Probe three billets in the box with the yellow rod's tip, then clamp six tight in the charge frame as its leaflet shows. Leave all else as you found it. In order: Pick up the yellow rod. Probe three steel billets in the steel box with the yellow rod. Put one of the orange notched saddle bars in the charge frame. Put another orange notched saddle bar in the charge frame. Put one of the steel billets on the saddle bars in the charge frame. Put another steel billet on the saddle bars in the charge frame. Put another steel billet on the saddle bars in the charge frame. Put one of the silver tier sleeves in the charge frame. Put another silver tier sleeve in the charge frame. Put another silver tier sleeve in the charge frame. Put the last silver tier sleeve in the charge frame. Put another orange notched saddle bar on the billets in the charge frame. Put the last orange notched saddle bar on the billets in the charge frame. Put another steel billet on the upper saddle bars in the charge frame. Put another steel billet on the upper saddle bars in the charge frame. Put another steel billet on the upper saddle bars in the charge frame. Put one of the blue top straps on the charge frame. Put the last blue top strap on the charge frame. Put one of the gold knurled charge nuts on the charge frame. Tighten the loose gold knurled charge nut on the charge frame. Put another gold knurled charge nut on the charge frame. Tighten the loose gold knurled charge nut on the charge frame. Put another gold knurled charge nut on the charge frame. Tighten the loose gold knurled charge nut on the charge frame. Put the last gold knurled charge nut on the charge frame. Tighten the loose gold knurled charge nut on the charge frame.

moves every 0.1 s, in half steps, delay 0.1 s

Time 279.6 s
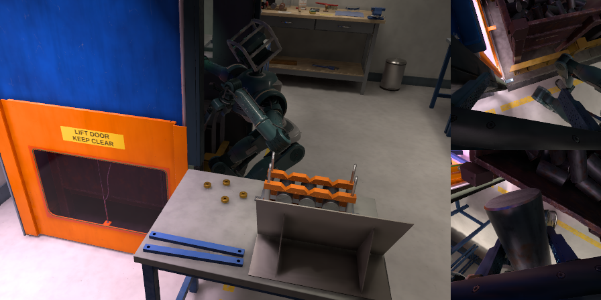C530 R435697747531588464470545584062e465669822 L489683640462585537570500571110e558681582

R535406430e476462468
R537406428e474460462
R539410428496500500500e474460458
R539412426e476460456
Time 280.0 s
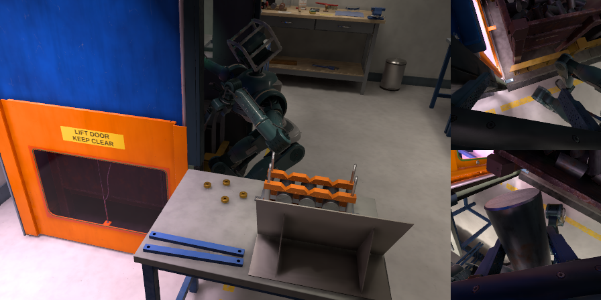C530 R443683732531588463470545584062e460662814 L489683639462585537570500571110e557682582

R541414424e478456452
R541418424496500500500e481452446
R541426428e485458448
R535434438e488462452
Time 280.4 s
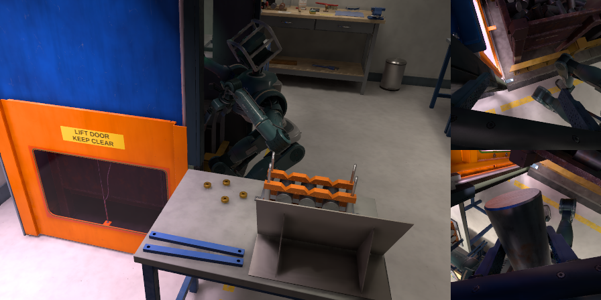C530 R452670716531588463470546584062e455653802 L489683639462585537570500571110e557682582

R529442450496502500500e492468460
R520450464e496474470
R512460478e500482482
Re502490492
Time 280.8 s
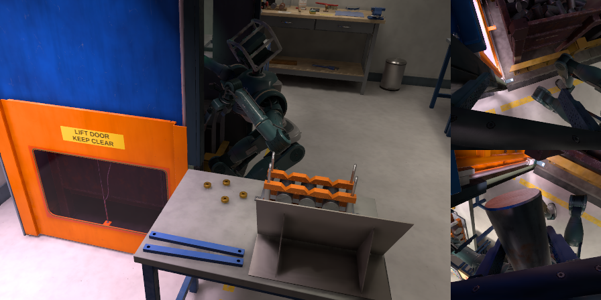C530 R457664707530587462470546584062e453648795 L489683639462585537570500571110e558682582

hold
R500480504
hold
hold
hold
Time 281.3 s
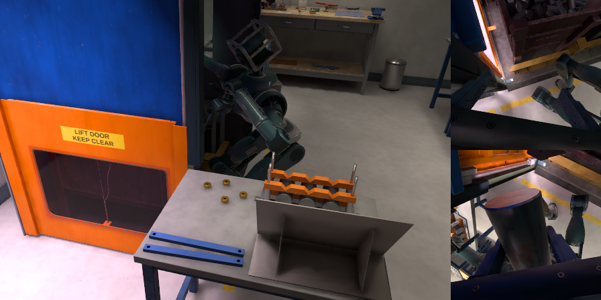C530 R457664707530587462470547583062e454648795 L489683639462585537570500571110e557682582

R504480504
hold
hold
R502478502
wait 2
B498502504
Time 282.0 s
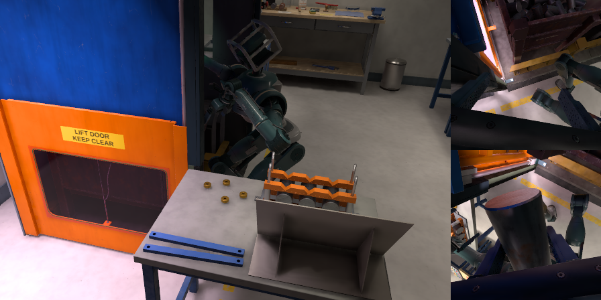C530 R457664707530587462470547583062e454648795 L489683639462585537570500571110e557682582

B493507515
B486514530
B479520545
B473525556
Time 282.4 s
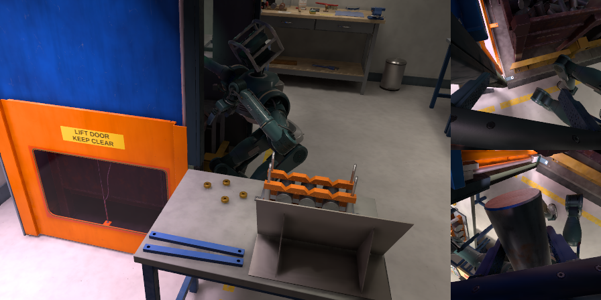C530 R462664699532587464466547582062e454648784 L499683634460585534566500575110e575682579

B468528564
B465531571
B464532575
B464532575
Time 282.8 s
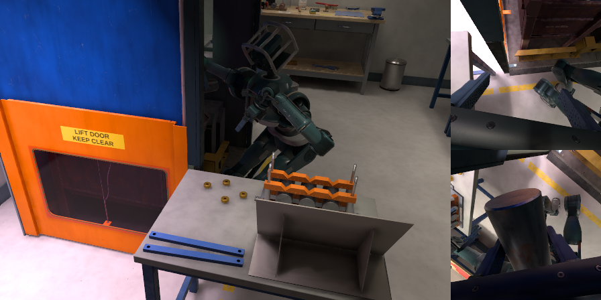C530 R485664676539587471450547573062e461648756 L534683619454585526550500587110e621682581

B465531571
B468528565
B473525557
B478520547
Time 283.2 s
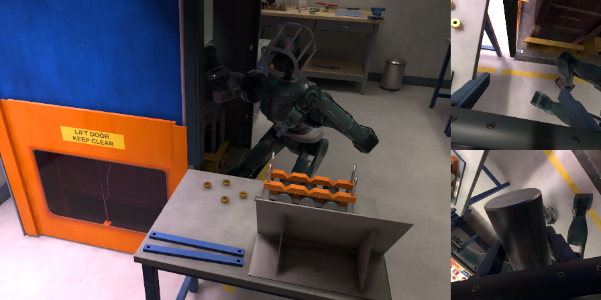C530 R514664657544587479436546561062e472648732 L572683611450585516531500595110e663682591

R496480504498500498500 B484515534
B491508519
B499504508
B504504511
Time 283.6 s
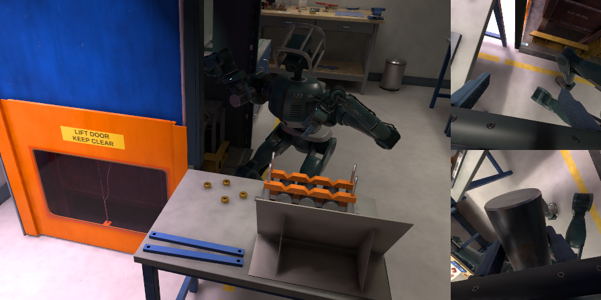C530 R527664651546587483431547555062e477648723 L589683610448585512523500597110e677682596

R498482502 B508510524
B512517539
B515522550
B518526560
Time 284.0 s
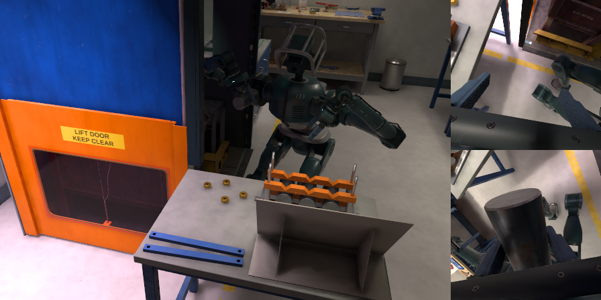C530 R533664639547587487427547550062e478648704 L598683603448585507514500599110e690682597

B520530568
B521533574
B521534576
B521534576
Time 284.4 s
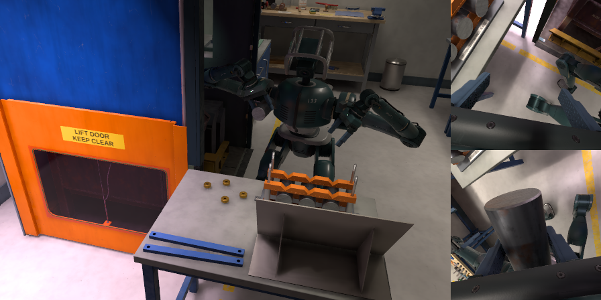C530 R553664612549587497418547534062e488648663 L625683590447585497494500600110e717682604

B521532573
B520529568
B517525559
B514521549
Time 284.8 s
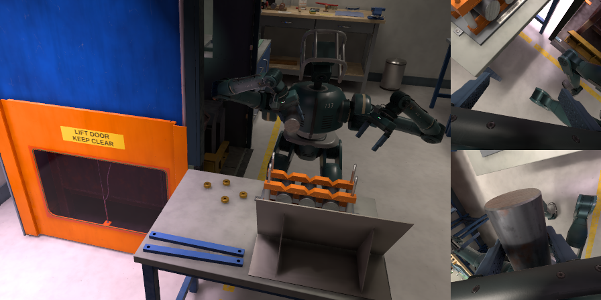C530 R578664591548587506413547518062e500648634 L652683584449585487475500597110e736682612

B511516538
B507510525
R494480504498500498500 B503504511
hold
